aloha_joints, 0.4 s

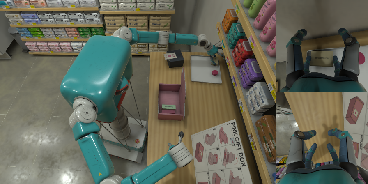R joints 57 60 -40 99 -90 96 -87, 473 -281 1032, 0 22 -98, 69 -70 -16, 44, tips 0 -29 123, 29 0 123, 0 29 123, -29 0 123. L joints 46 47 -23 42 -118 37 -57, 700 548 926, 78 4 -63, 47 -70 54, 106, tips 0 61 126, 57 0 127, 0 -59 126, -59 0 126. Torso joints 492. Base. Camera 388 -497 1891, -19 51 -84, 96 27 -5
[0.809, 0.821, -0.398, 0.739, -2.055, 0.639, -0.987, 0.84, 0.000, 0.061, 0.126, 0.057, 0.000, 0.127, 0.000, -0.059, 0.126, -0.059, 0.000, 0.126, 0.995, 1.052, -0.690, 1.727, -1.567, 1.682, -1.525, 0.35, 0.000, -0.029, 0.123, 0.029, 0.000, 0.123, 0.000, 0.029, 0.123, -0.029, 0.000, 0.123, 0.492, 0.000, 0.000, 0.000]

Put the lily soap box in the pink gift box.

[0.800, 0.810, -0.407, 0.750, -2.077, 0.626, -0.958, 0.97, 0.000, 0.066, 0.123, 0.067, 0.000, 0.123, 0.000, -0.070, 0.122, -0.070, 0.000, 0.122, 0.996, 1.051, -0.691, 1.726, -1.567, 1.683, -1.525, 0.36, 0.000, -0.029, 0.123, 0.030, 0.000, 0.123, 0.000, 0.029, 0.123, -0.030, 0.000, 0.123, 0.492, 0.000, 0.000, 0.000]
